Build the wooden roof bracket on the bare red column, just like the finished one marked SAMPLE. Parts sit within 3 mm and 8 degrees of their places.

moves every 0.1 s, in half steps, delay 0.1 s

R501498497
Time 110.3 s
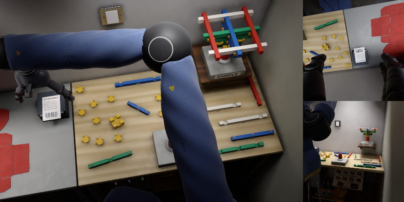C562 R398758389500600499400500504152t500408677i515590678m485590678e503651361

hold
B500501499
B499502499
R501498497 B499503498
R502498496500498500500 B499504498
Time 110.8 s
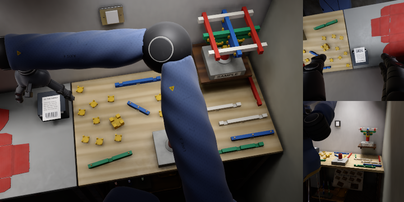C562 R398758389500600499400500504152t500408677i515590678m485590678e503651361

R503498498 B498505497
R503498498 B498506496
R505498497500498500500 B498506496
R506498498 B498507496
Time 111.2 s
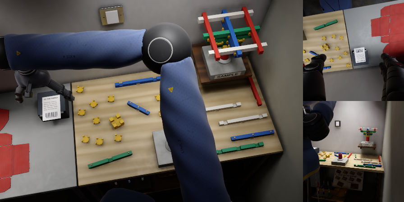C562 R398758389500600499400500504152t500408677i515590678m485590678e503651361

R506498498500498500500 B497508495
R505498497 B497510494
R507498496502498499500 B496510493
R505498497502496499500 B496511493
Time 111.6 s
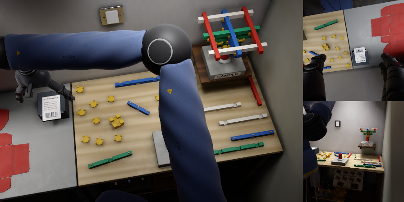C562 R398758389500600499400500504152t500408677i515590678m485590678e502650359

R507496496 B496512493
R508498497500498500500 B496512493
R508500497500496500500 B496512492
R509498496 B496513491
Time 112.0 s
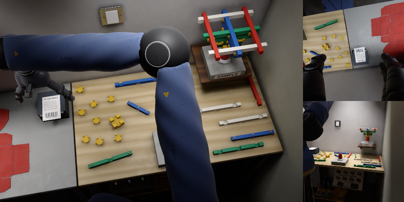C562 R398758389501600499400501504152t500408677i515590678m485590678e501650357

R509496496500496500500 B496514491
R509498496 B495515491
R509498496500496500500 B495515491
R509498496500496500500 B495515491
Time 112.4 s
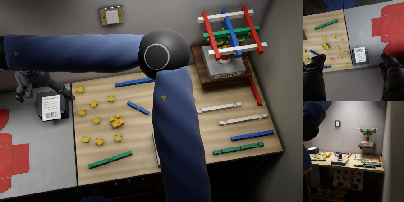C562 R398758390500600499400500504152t500408677i515590678m485590678e501649355

R512498497500496500500 B495516490
R512498497500496500500 B494516490
R509498496500496500500 B494516490
R509498496500496500500 B495517490
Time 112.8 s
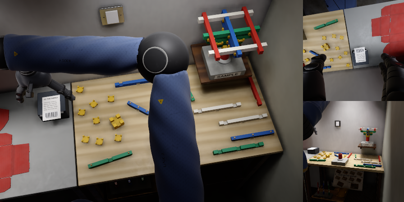C562 R398758389500600499400500503152t500408677i515590678m485590678e500649352

R509498496499496498500 B495517489
R511498498499496498500 B495516489
R511498495500496500500 B495516490
R512498497 B494517490
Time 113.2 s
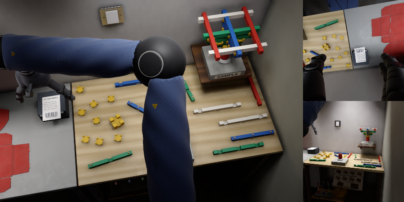C562 R398758390500600499400501504152t500408677i515590678m485590678e499649350

R512498497500496500500 B494517490
R508498495 B495516490
R509498496502496499500e505494497 B495516490
R511498498500496500500e505494497 B495516490
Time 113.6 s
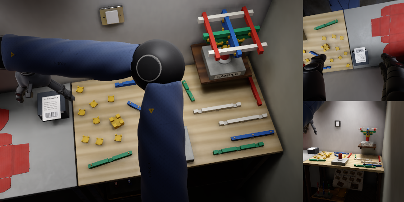C562 R398758389500600499400500504152t500408677i515590678m485590678e498648347

R509496496500496500500 B495515490
R509498496500496500500 B495515490
R509498496500496500500 B495514491
R508498497500496500500 B495514492
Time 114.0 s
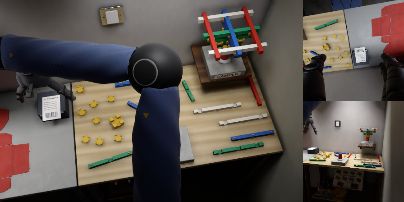C562 R399758389500600499400500504152t500408677i515590678m485590678e496647343

R508498497 B495514492
R506498498500498500500 B496513492
R505498497500496500500 B496512492
R508498497 B496511493
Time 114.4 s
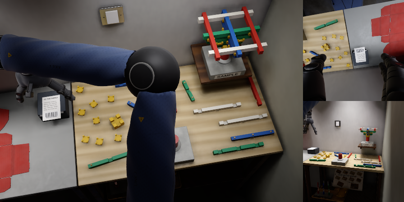C562 R398758390500600499400500504152t500408677i515590678m485590678e495647341

R508498497500498500500 B496511493
R505498497502498499500 B497510494
R505498497502498499500 B497509494
R505498497500498500500 B497509494
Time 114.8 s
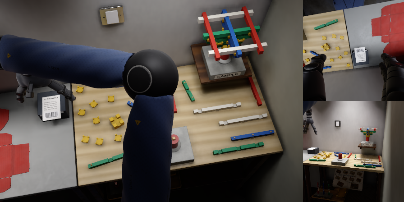C562 R398758389500600499400500504152t500408677i515590678m485590678e494646339

B497508495
R502498499499498498500 B498507496
R503498498 B498506496
R502498499500498500500 B498505497
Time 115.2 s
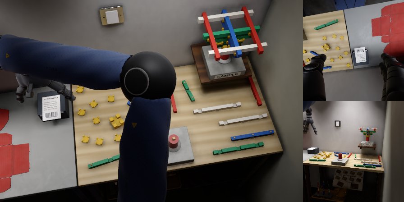C562 R398758390501600499400501504152t500408677i515590678m485590678e492646337

R501498497 B499504498
B499503498
R501498497
hold
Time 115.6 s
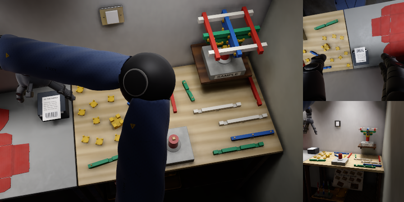C562 R398758390500600499400500504152t500408677i515590678m485590678e492646336

hold
hold
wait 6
R496496498
hold
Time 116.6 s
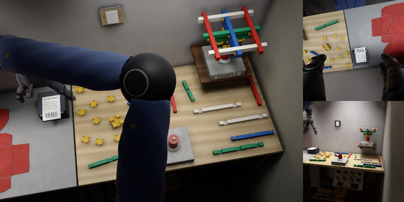C562 R399758389500600499400500504152t500408677i515590678m485590678e492646336

hold
R498498497
hold
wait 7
R521520499500494500500t500508500i500492500m500492500
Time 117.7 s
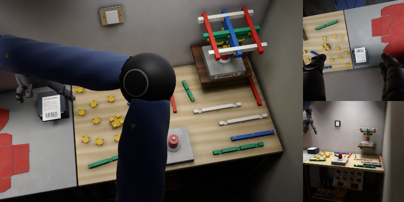C562 R398758389500600499400500504152t500408677i515590678m485590678e492646336

R543542500500486500500t500512500i500488500m500488500
R557560503500484500500t500511500i500489500m500489500
R561566506501484502500t500509499i500490499m500490499
R561570506501484502500t500507499i500489499m500489499e551532512
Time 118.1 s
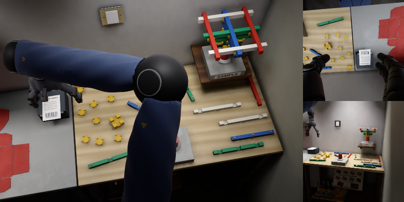C562 R408768390500600499400500495136t500420677i515578679m485578679e499649338

R562566507500484500500t500506500i500489500m500489500e546528508
R559566507500484500500t500506500i500488500m500488500e544532509
R561568506500484500500t500507500i500487500m500487500e545534511
R562568507502484499500t500508500i500488500m500488500
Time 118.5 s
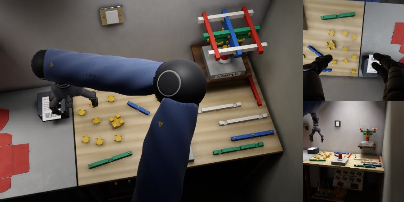C562 R421783391499600499402499482114t500428677i515565678m485565678e510656340

R562566507502484499500t500508500i500488500m500488500
R561566506501484502500t500508500i500488500m500488500
R564566506501484502500t500509500i500488500m500488500
R565566505502484499500t500509500i500489500m500489500e542532502
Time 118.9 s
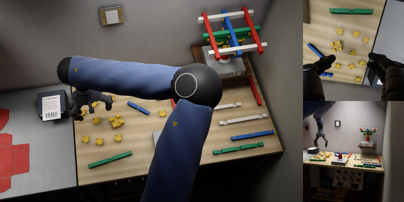C562 R435798393498600499405498470090t500437677i515550678m485550678e520663341

R563562505502484499500t500510500i500495500m500495500e534530501
R557554503500486500500t500510500i500495500m500495500e536528500
R550546503500486500500t500511500
R540536503500484500500t500501500i500499500m500499500
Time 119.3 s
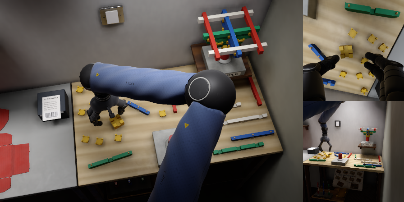C562 R449812394498600499409498460071t500449677i515542678m485542678e528670341

R528526503500484500500t500506499i500494499m500494499
R517516501502486499500t500503500i500499500m500499500
R507508500502488499500t500505500
Rt500503500i500499500m500499500
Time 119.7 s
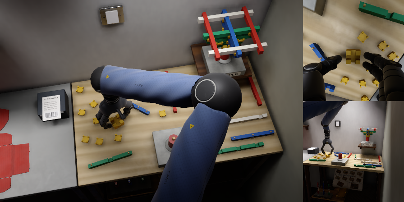C562 R455817394498600499414498449061t500455676i515539678m485539678e532673341

R499498498500498500500t500503500i500502500m500502500
Rt500502500i500501500m500501500
hold
hold
hold
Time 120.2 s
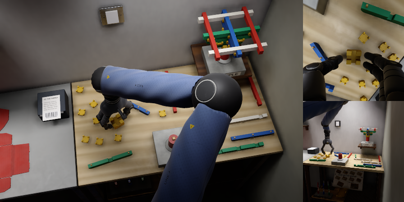C562 R455818394498600499415498448059t500458677i515540678m485540678e533673341

hold
R497498499
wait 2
R496510501
R492522503
R492532503
R496536501
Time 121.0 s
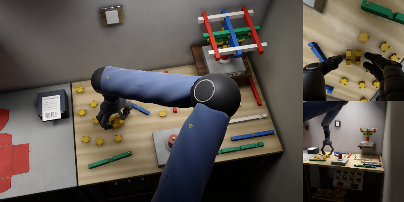C562 R454820395498600499415498448059t500458677i515540678m485540678e532675342

R499526498e497518509
R499512498
hold
hold
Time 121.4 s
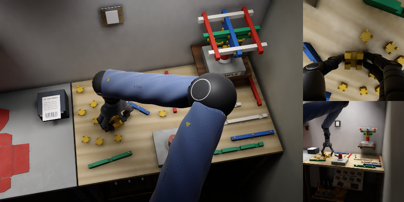C562 R454826395498600499415498448059t500458677i515540678m485540678e531678344

R499498498
hold
Rt500504500i500496500m500496500
Rt500512500i500488500m500488500
Rt500512500
Rt500508500i500493500m500493500
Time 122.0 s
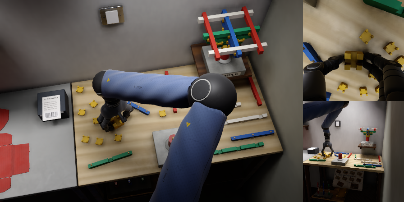C562 R454826395498600499415498448052t500462677i515536678m485536678e531678344

Rt500501499i500500499m500500499
Rt500505498i500498499m500498499
Rt500507497i500496498m500496498
hold
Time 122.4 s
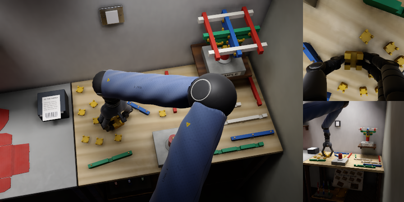C562 R454826395498600499415498448045t500466676i515533678m485533678e531678344

Rt500507499i500493499m500493499
Rt500507499
hold
R497494499i500494499m500494499
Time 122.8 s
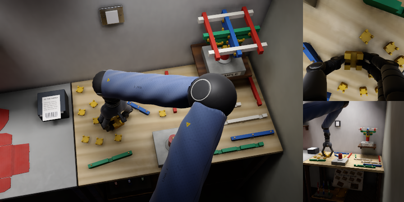C562 R454826395498600499415498448044t500466676i515532678m485532678e531678344

R497480499
R502464496
R526458488500506500500
R551456479500510500500
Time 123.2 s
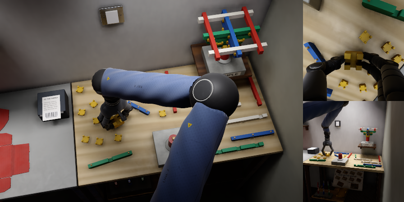C562 R455823395498600499415498448044t500466676i515532678m485532678e532676343

R567454471500510500500e560470454
R575450465500510500500e564466444
R577448464499512498500e568468439
R578448461497512499500e567472435
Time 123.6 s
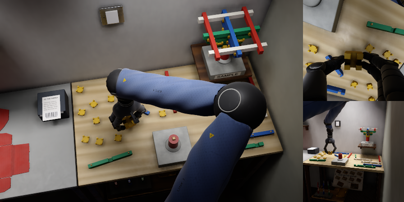C562 R470812388498600500411498455044t500466676i515532678m485532678e544669332

R578450459497512499500e566474433
R578452459499510498500e564476430
R578454459499510498500e567486430
R578456459499512498500e583514429
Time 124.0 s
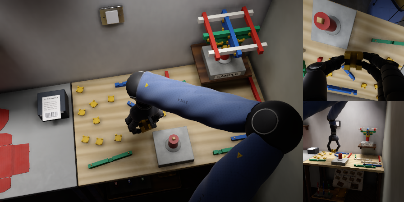C562 R488801380497600500407497463044t500466676i515532678m485532678e559663317

R581460457499512498500e583520427
R584468457499512498500e569510426
R571474463499510498500e553502435
R559484469499510498500e543508446
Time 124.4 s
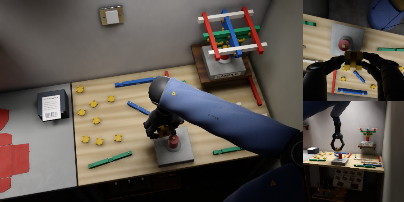C562 R506794370497600500404498471044t500466676i515532678m485532678e576664300

R544498476497512499500e543528463
R531508482497512499500e542546480
R518512491499510498500e529538493
R507508496501510497500
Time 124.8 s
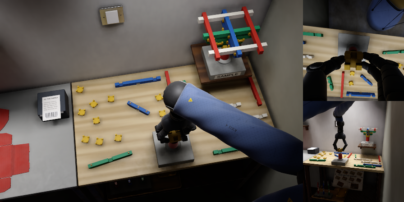C562 R515794366497600499402497479044t500466676i515532678m485532678e585669291

R499502498
R496498498
hold
hold
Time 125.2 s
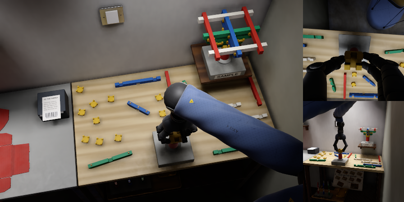C562 R515795366498600500402498483044t500466676i515532678m485532678e586671291

hold
hold
hold
hold
hold
hold
R497496499
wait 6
R494498499
R493502500501500502500
R491504501
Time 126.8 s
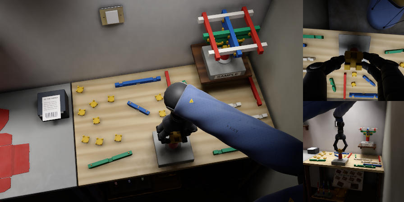C562 R515795366498600500402498483044t500466676i515532678m485532678e586671291

R493506500
R494506499
R497506499
R497506499
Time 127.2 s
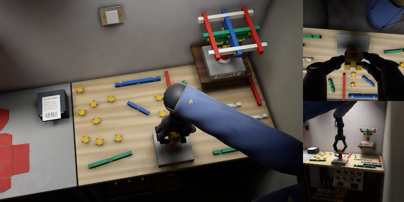C562 R514797366497600500402497483044t500466676i515532678m485532678e586673292

R497508499
R496508498
hold
hold
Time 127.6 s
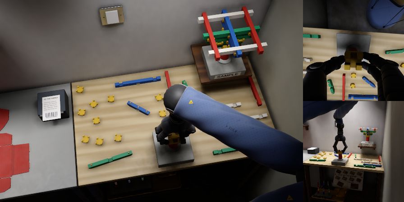C562 R514799366497600500402497483044t500466676i515532678m485532678e586674292

hold
Rt500504499i500497499m500497499
Rt500501500i500500501m500499500
Rt500498500i500502500m500502500
Rt500497500i500503500m500503500
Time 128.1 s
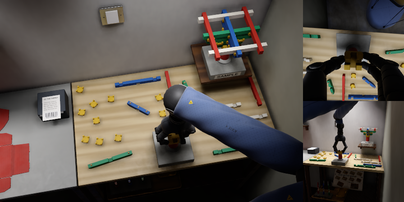C562 R514799366497600500402497483045t500465677i515533678m485533678e586674292

Rt500496500i500504500m500504500
Rt500495500i500505500m500505500
hold
Rm500503500
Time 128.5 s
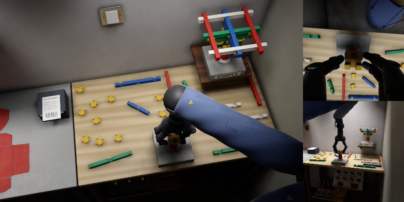C562 R514799366497600500402497483054t500461677i515537678m485537678e586674292

hold
Ri500501500
R499490498
R497474499
R497470499
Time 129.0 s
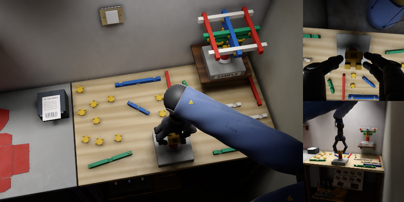C562 R514798366497600500402497483057t500459677i515539678m485539678e587674292

hold
hold
hold
hold
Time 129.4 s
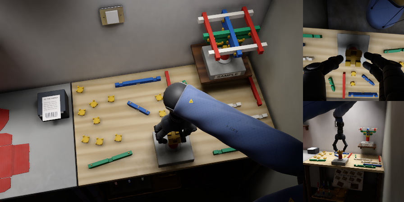C562 R514795366497600500402497483057t500459677i515539678m485539678e586672291

R491476523501516502500t500496500i500504500m500504500e492492505
R486460548504534502500t500488500i500512500m500513500e484486513
R493470562507540500500t500480500i500520500m500521500e484496520
R508494567507538500500t500475500i500526500m500526500e490512525
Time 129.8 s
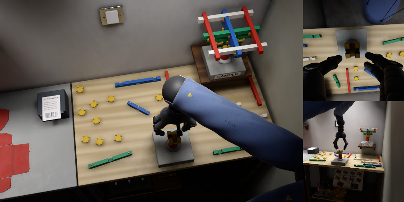C562 R513791373496600502400496499071t500453677i515546679m485546678e584670292

R519514569507538500500t500479500i500522500m500521500e494524528
R522526567507538500500e495530532
R519532562508538497500i500506499e492532536
R517532563508538497500e489530538
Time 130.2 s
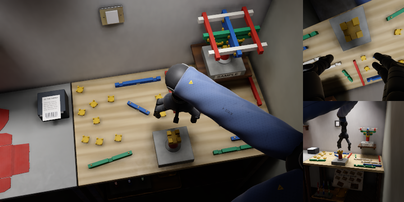C562 R517795388498600507404496527118t500429677i515570679m485569678e582673299

R515534564508538497500e486532540
R515532567508538497500e482530543
R516532566508538497500
R515530564507538496500
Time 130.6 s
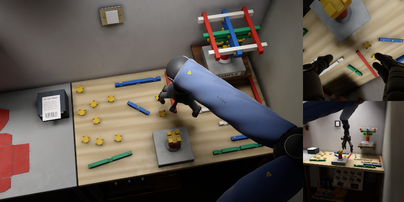C562 R521802403503599511415496553120t500428677i515571678m485570678e578679308

R516530566508540495500
R515530567508540495500e468528550
R518530565506538494500
R518530565506536494500
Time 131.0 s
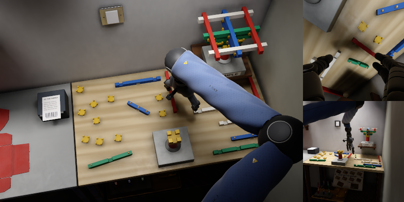C562 R526809417510599513434496575120t500428677i515571678m485570678e572685318

R521530562506538494500
R523526554506538494500
R518520543506538494500e463530543
R515514531505536492500e465524537
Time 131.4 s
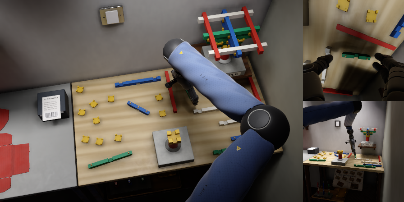C562 R531816430517598512458496591120t500428677i515571678m485570678e564692329

R509508518503526493500e474518526
R505504508502514496500e485514517
R502500503502506499500
hold
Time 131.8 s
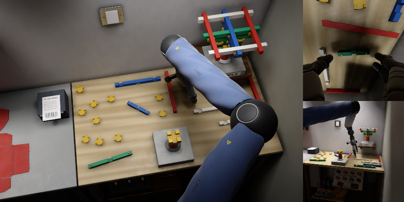C562 R534818434522597510474496596120t500428677i515571678m485570678e559694334

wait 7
R499496498
hold
hold
hold
hold
hold
hold
R499508498
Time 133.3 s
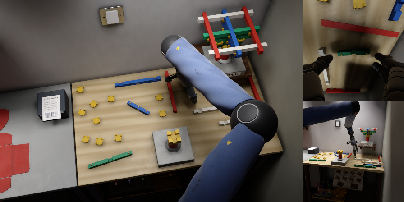C562 R534818434522597510474496597120t500428677i515571678m485570678e559694334

R500520500499500498500
R503532501
R506534501
R506524501
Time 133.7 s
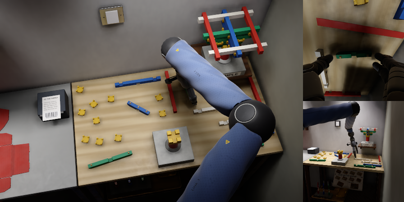C562 R535824434522597509474497597120t500428677i515571678m485570678e559697335

R502510499
hold
R496498498
hold
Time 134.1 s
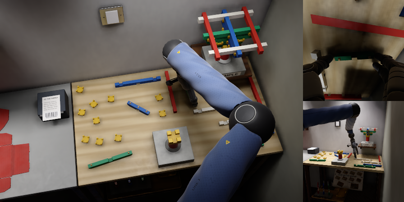C562 R535826434522597509474497597120t500428677i515571678m485570678e559700336

hold
Rt500505500i500495500m500497500
Rt500513500i500488500m500489500
Ri500488500
Ri500488500m500489500
Rt500494500i500500501m500489500
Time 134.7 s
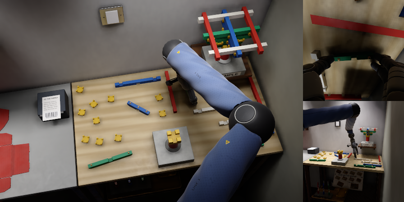C562 R535827434522597509474497597106t500435677i515565678m485562678e559700336

Rt500497500i500497501m500501500
Rt500502501i500495501m500501500
Rt500509500i500490500m500498500
Rt500509500
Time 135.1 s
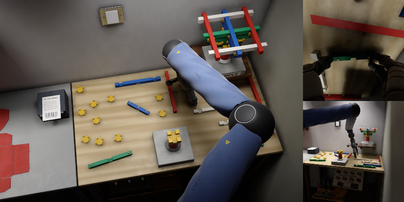C562 R535827434522597509474497597106t500432677i515564678m485557678e559700336

Rt500508500i500491500m500495500
Ri500489500m500497500
Rt500507500
hold
R499494498
